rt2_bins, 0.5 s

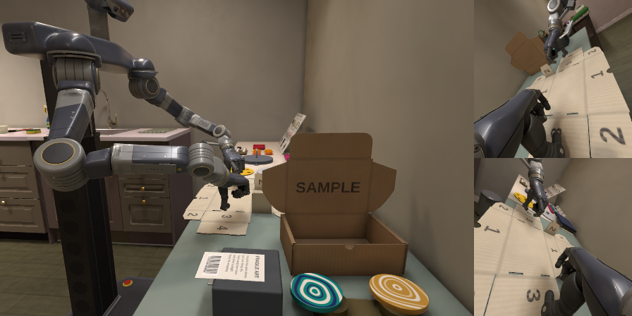R 519 -152 41, 12 22 -97, 46 85 25, 30, tips 16 16 107, 16 78 108, 6 44 74, -10 40 66, -21 39 60. L 480 124 35, 11 -19 -97, -48 85 -22, 30, tips 16 -16 107, 16 -78 107, 6 -44 75, -10 -40 66, -21 -40 59. Base. Camera 614 -932 357, -11 97 -21, 99 11 -1

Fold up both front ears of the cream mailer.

0 57 107 111 121 133 139 176 128 128 128 128 128 128 128 128 128 128 128 128 128 128 128 80 148 113 130 129 114 177 128 128 128 128 128 128 128 128 128 128 128 128 128 128 128 128 128 128
